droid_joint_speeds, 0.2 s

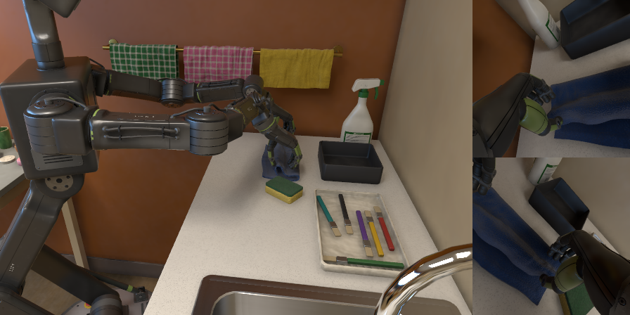R joints 88 18 -95 73 54 -71 76, 638 -75 954, -1 0 -100, 98 -21 -1, 37, tips 15 21 124, 21 73 125, 4 73 125, -13 73 122, -28 75 109. L joints 71 10 -54 51 36 -68 31, 707 99 954, 0 0 -100, -100 4 0, 37, tips 15 -21 124, 21 -73 125, 4 -73 125, -12 -73 122, -28 -75 109. Torso joints 441. Base. Camera 214 -983 1483, 25 85 -46, 96 -28 0

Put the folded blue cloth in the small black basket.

[0.00, 0.00, 0.00, 0.00, 0.00, 0.00, 0.00, 0.61, 0.000, 0.000, 0.000, 0.000, -0.005, 0.000, 0.000, 0.000, 0.000, 0.000, 0.000, 0.000, 0.000, 0.000, 0.000, 0.00, 0.00, 0.00, 0.00, 0.00, 0.00, 0.00, 0.62, 0.000, 0.000, 0.000, 0.000, 0.000, 0.000, 0.000, 0.000, 0.000, 0.000, 0.000, 0.000, 0.000, 0.000, 0.000, 0.001, 0.000, 0.000, 0.00]
